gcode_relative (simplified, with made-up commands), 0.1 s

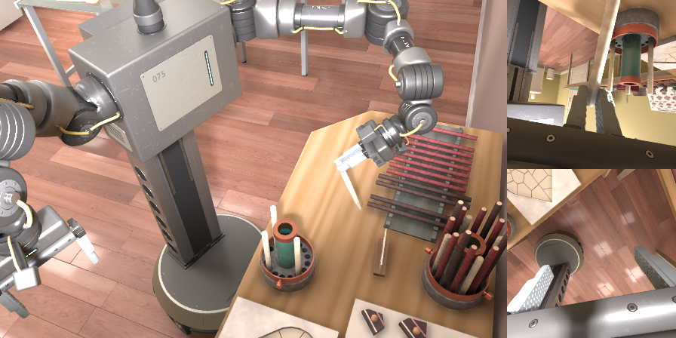R 420 -479 1249, 0 0 -100, 0 -100 0, 110. L 492 158 1034, -48 -68 -55, 78 -62 10, 13. Base. Camera 901 -459 1813, -53 44 -73, 71 70 -10

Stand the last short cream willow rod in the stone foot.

T2 G91 G1 X2.9 Y-23.8 Z6.4 A-2.1 B2.9 C1.6 S0.0
